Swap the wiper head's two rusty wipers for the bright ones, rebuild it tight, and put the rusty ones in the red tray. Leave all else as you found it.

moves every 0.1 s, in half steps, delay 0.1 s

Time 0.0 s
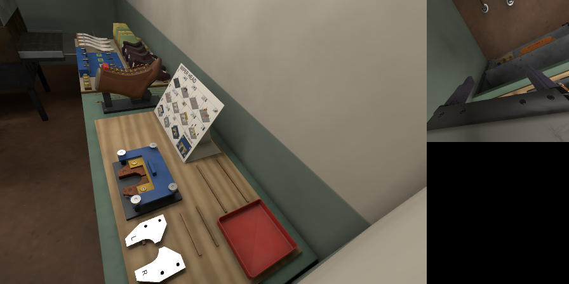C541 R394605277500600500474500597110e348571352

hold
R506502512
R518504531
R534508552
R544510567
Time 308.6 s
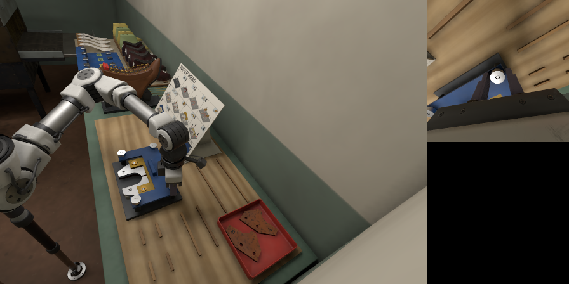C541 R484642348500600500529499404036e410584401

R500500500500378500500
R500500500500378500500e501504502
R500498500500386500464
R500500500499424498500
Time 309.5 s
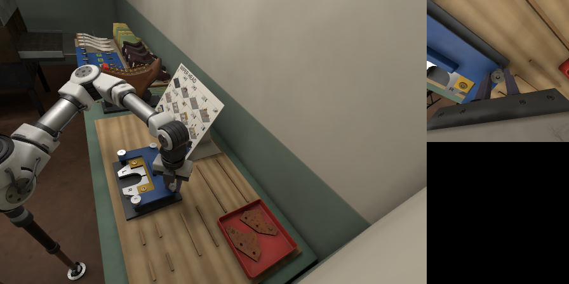C541 R484642348500600500598500482027e410581401

hold
R500500500500546500500e507524505
R502500499500592500500
R502500499500616500500
R502500499500618500500
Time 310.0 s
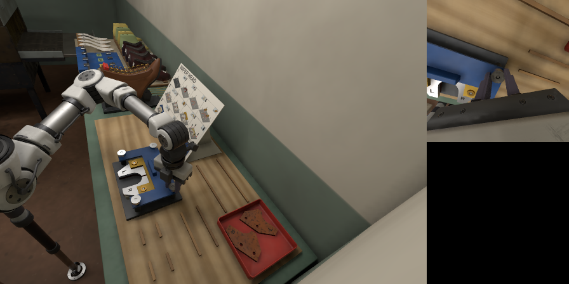C541 R484642348501600500583499445027e411585402

R502500499500618500500e513542507
R501500497502618499500
R501500497502618499500
R501500497502620499500
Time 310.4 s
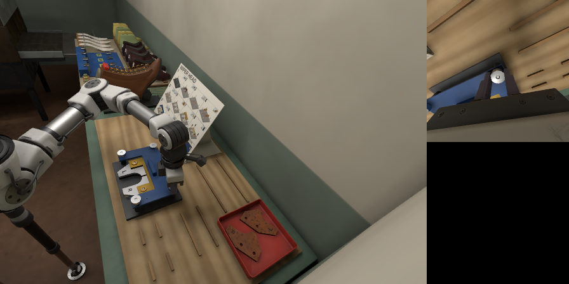C541 R483642348501600499516499401027e412593404

R501500497502620499500
R502500499502620499500e503506501
R502500499502618499500
R501502497502618499500
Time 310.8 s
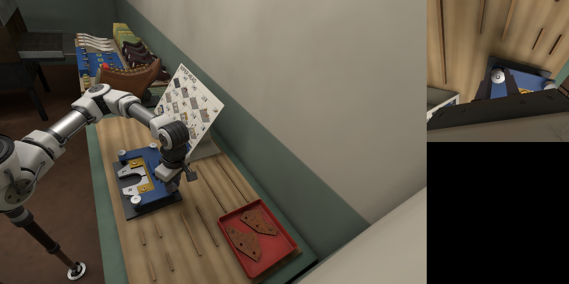C541 R483642348500600499437499422027e414598404

R501500497502618499500e499488498
R501502497502618499500
R501502497502618499500
R501502497501618497500e500504500
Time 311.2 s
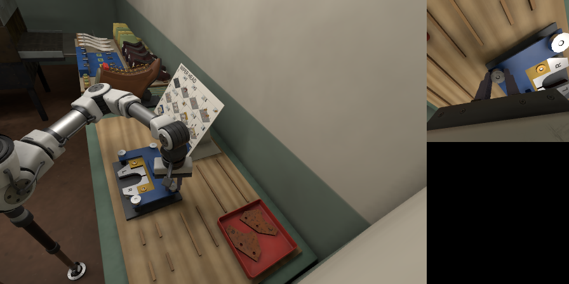C541 R483642348500600500400500493027e414598404

R501502497501620497500e496492500
R501502497502620499500
R501502497500618500500e500498500
R501502497500614500500e499490498
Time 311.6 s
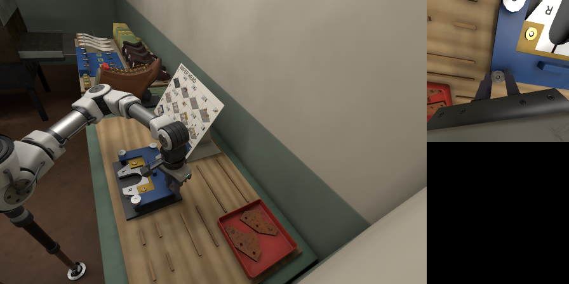C541 R483642348500600500428500570027e414598404

R501502497500594500500
R501500497500570500500
R501500497500540500500
hold
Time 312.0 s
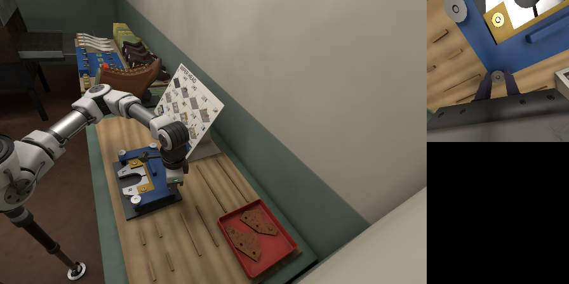C541 R483642348500600500479500598027e414598404

hold
hold
R501500497500502500514
hold
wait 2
